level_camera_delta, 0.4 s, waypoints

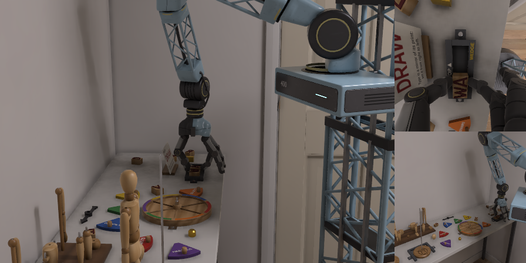R -11 607 1912, 0 100 0, 99 0 -11, 31, tips 0 -28 176, 30 95 176, 0 26 178, -30 95 176. Camera 647, 0 25 97, 100 1 0

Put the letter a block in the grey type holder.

R500501500500500500503t500498500i500501499m500501500r500500500
